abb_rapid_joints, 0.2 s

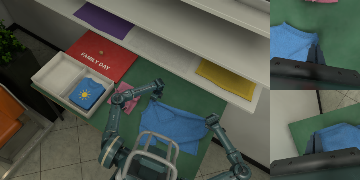R joints 98 42 -98 94 -113 81 -31, 587 -246 135, 44 -21 -87, -89 3 -46, 3. L joints 84 27 -82 66 86 -95 -54, 567 180 66, -7 -2 -100, 100 -4 -7, 4. Torso joints 319. Base. Camera -134 31 1420, 45 20 -87, 50 -87 5
T_ROB_R: MoveAbsJ [98.4,42.2,-97.7,93.8,-112.6,81.2,-31.3], vmax, fine, tool0;
T_ROB_R: g_MoveTo 2.8;
T_ROB_L: MoveAbsJ [83.7,27.1,-82.5,65.5,86.4,-94.6,-54.0], vmax, fine, tool0;
T_ROB_L: g_MoveTo 3.8;
Set_torso [319.3];
Set_base [0.0,0.0,0.0];

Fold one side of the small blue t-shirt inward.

T_ROB_R: MoveAbsJ [95.5,38.1,-99.1,86.7,-114.0,79.6,-32.6], vmax, fine, tool0;
T_ROB_R: g_MoveTo 0.4;
T_ROB_L: MoveAbsJ [82.3,22.8,-83.2,56.8,86.1,-94.7,-58.3], vmax, fine, tool0;
T_ROB_L: g_MoveTo 2.6;
Set_base [-0.1,0.2,0.0];
